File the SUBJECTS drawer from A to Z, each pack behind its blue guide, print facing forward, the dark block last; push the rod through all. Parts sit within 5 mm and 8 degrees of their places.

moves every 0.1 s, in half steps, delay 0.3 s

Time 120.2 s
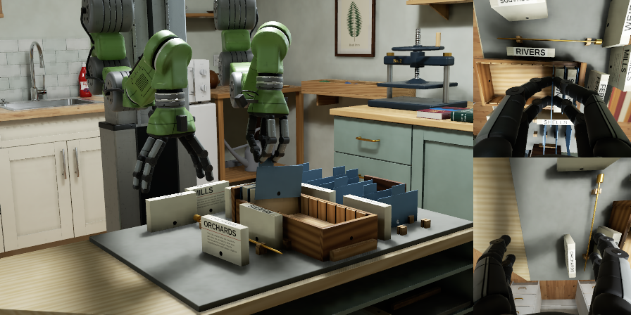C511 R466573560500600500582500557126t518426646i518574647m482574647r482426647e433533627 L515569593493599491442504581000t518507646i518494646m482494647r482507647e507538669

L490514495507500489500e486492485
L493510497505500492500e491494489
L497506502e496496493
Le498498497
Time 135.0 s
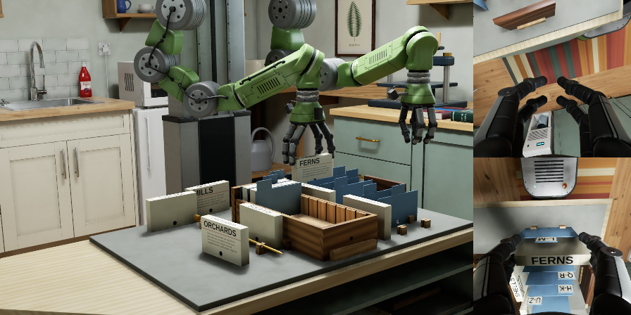C511 R546583662500600500582500557093t518442649i518551650m482568647r482432647e476545685 L620573667500600499470501595015t518515646i518484646m482484647r482516647e568532720

B500502500
B500505500
B500507500
B500508500
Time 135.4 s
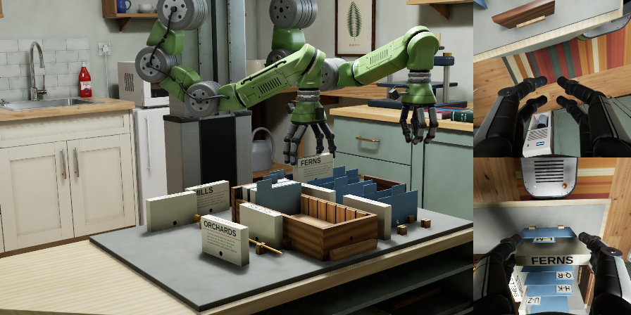C511 R546583663500600500582500557093t518442649i518551650m482568647r482432647e477545685 L621573668500600499470501595015t518515646i518484646m482484647r482516647e569532721

B500509500
B500509500
B500509500
B500508500
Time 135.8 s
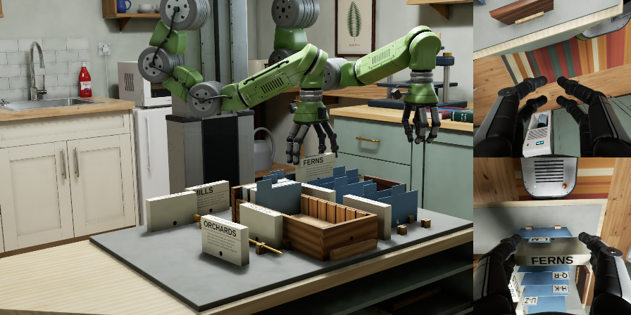C511 R548583664500600500582500557093t518442649i518551650m482568647r482432647e479545687 L623573670500600499470501595015t518515646i518484646m482484647r482516647e571532722

B500506499
hold
hold
hold
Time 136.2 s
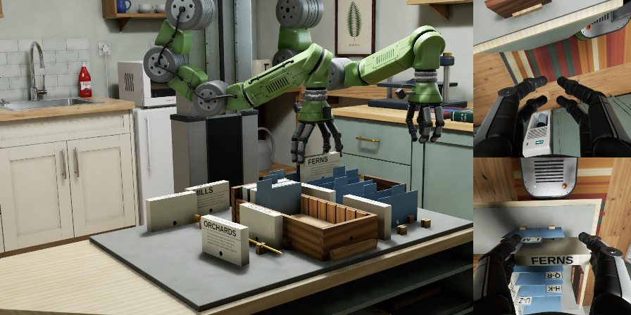C511 R552583667500600500582500557093t518442649i518551650m482568647r482432647e482545689 L626573672500600499470501595015t518515646i518484646m482484647r482516647e574532725

hold
hold
hold
hold
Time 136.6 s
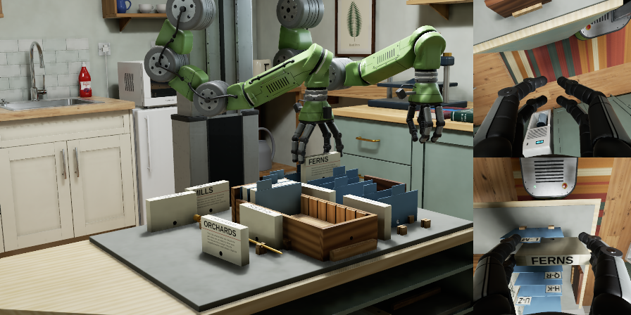C511 R552583667500600500582500557093t518442649i518551650m482568647r482432647e482545689 L626573672500600499470501595015t518515646i518484646m482484647r482516647e574532725

hold
hold
hold
hold
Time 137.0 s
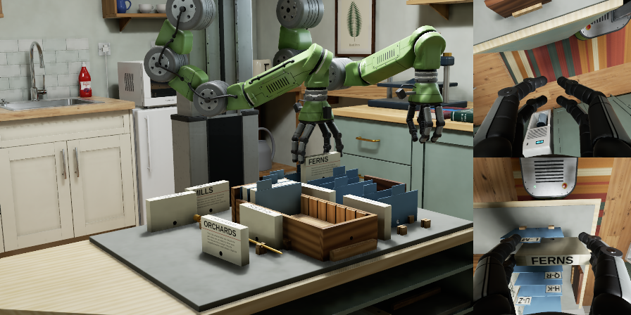C511 R552583667500600500582500557093t518442649i518551650m482568647r482432647e482545689 L626573672500600499470501595015t518515646i518484646m482484647r482516647e574532725

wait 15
R502496499499500498500
R506490494498500497500
R515472486496500490500
R527454479496500486500
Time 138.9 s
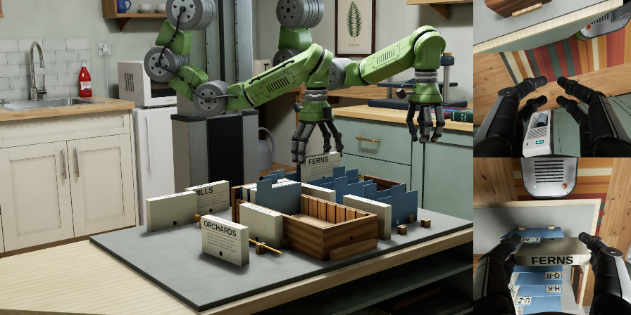C511 R552583667500600500582500557093t518442649i518551650m482568647r482432647e482545689 L626573672500600499470501595015t518515646i518484646m482484647r482516647e574532725

R537440472496500482500
R539436469495500480500
R538436467493498481500
R535440469493496481500
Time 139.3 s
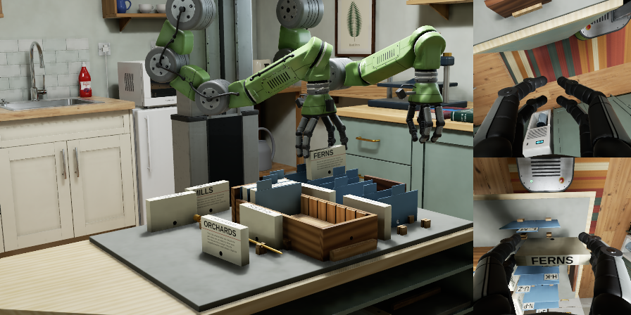C511 R556577664506600498582496557093t518442649i518551650m482568647r482432647e484544688 L626573672500600499470501595015t518515646i518484646m482484647r482516647e574532725

R522454470496488486500
R506472468498476492500
R490488464499462498500
R477498458499448503500
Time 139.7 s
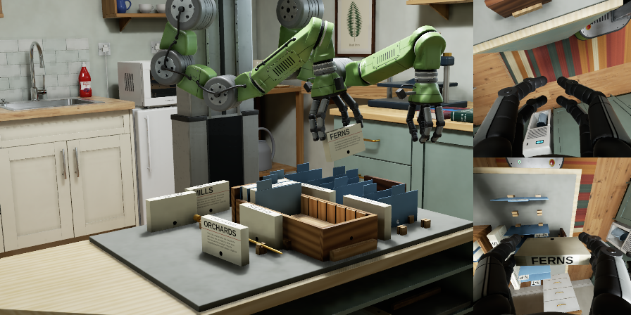C511 R565563656520598494580487558093t518442649i518551650m482568647r482432647e490541685 L626573672500600499470501595015t518515646i518484646m482484647r482516647e574532725

R467504447499432506500
R462504439499418506500
R458504432497406507500
R455504427494400506500e511446460 Le502500499
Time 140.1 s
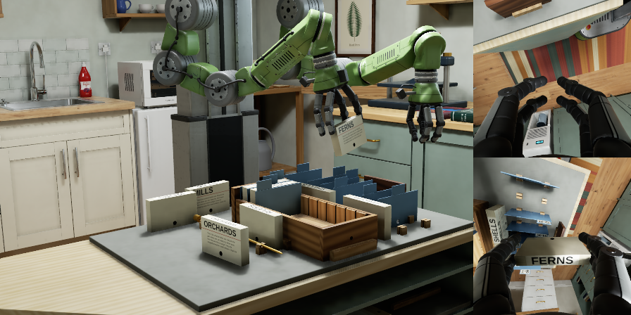C511 R564559649523597500561486578093t518442649i518551650m482568647r482432647e491537681 L626573672500600499470501595015t518515646i518484646m482484647r482516647e574533725

R454504425491396505500
R454504422491392505500e518458456 Le502500499
R452504422490388504500
R452502422489388502500e511472460
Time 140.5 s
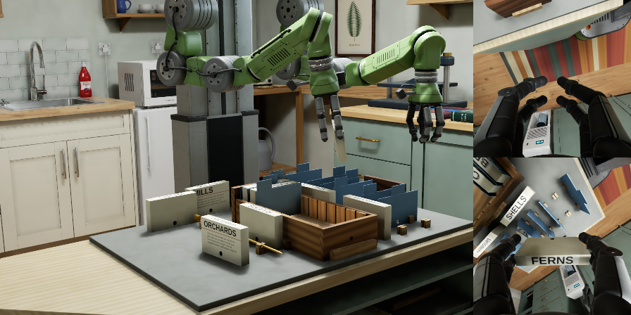C511 R555560634514598512499488599093t518442649i518551650m482568647r482432647e492526674 L626573672500600499470501595015t518515646i518484646m482484647r482516647e574533725

R450502423488390500500e505482466 Le502500496
R450504423489390497500e502492468
R452504426491394496500e497496472
R456504429491398496500e493500474
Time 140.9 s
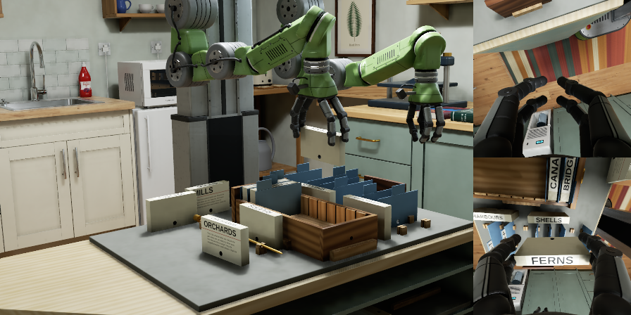C511 R545560617501599512427493568093t518442649i518551650m482568647r482432647e494518665 L626573672500600499470501595015t518515646i518484646m482484647r482516647e574533725

R461504437492410495500
R465504447494422494500
R472502458494438494500
R478506471495454496500
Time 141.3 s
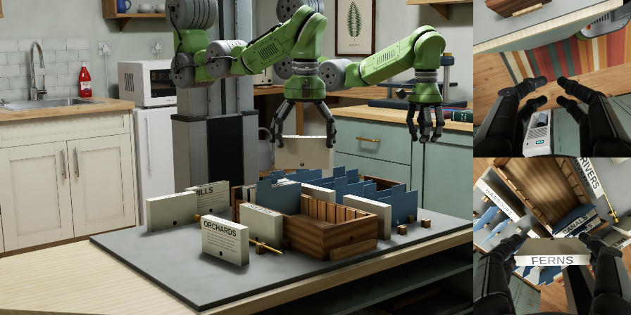C511 R535561600497600505400497495093t518442649i518551650m482568647r482432647e493517659 L626573672500600499470501595015t518515646i518484646m482484647r482516647e574533725

R483520484499472498500
R489536493499484498500
R493550500
R496554505500498500500
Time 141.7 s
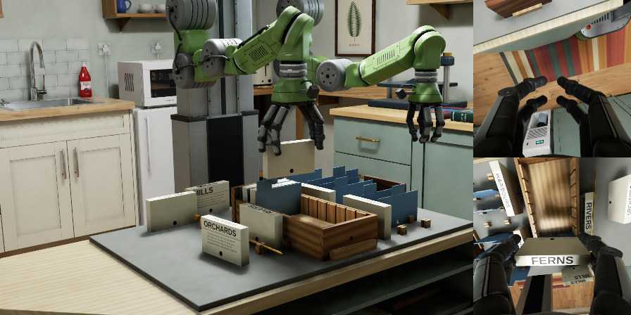C511 R529562590499600500414500450093t518442649i518551650m482568647r482432647e491516655 L626573671500600499470501595015t518515646i518484646m482484647r482516647e574533725

R497540507
R496524505
R498510504
hold
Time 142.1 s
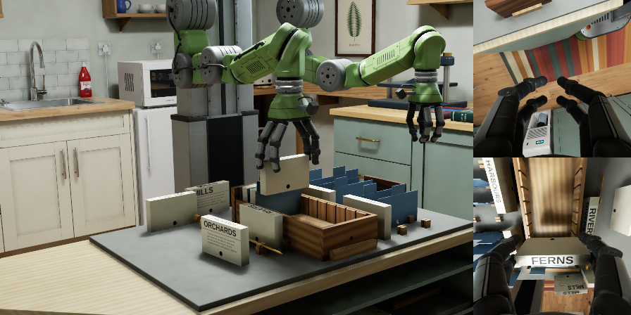C511 R527573589500600501418500443093t518442649i518551650m482568647r482432647e490522656 L626573672500600499470501595015t518515646i518484646m482484647r482516647e574533725

hold
hold
hold
hold
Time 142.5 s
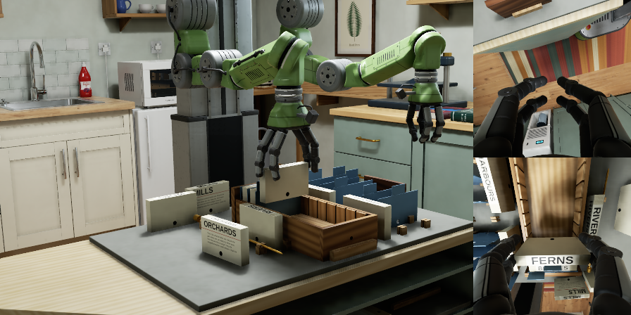C511 R527575590500600501418500443093t518442649i518551650m482568647r482432647e489523656 L626573672500600499470501595015t518515646i518484646m482484647r482516647e574533725

R499498503
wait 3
R498500501
hold
hold
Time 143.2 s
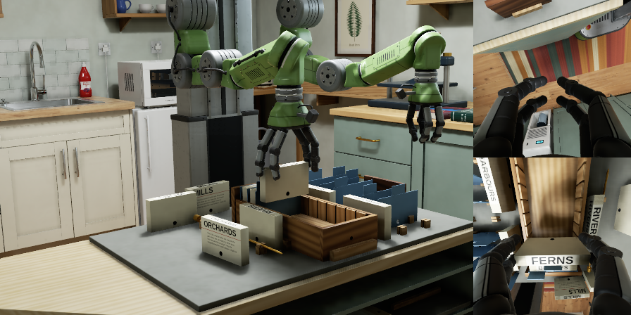C511 R527575590500600500418500443093t518442649i518551650m482568647r482432647e489523656 L626573672500600499470501595015t518515646i518484646m482484647r482516647e574533725

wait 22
R496500505
R494500506
R494504509497498499500e495494508 Le502500496
R494508509e495498508
R495514508
R498518504
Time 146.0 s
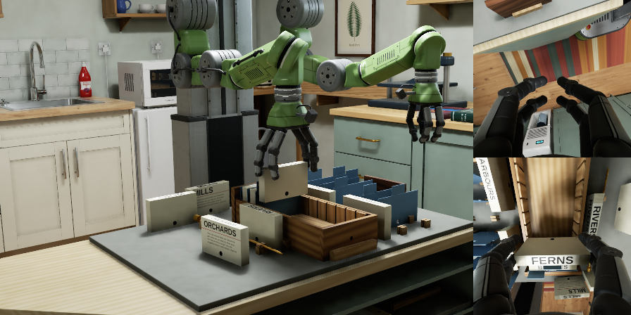C511 R526575590500600500418500443093t518442649i518551650m482568647r482432647e489523657 L626573672500600499470500595015t518515646i518484646m482484647r482516647e574533725

R498516501
R498514501
hold
hold
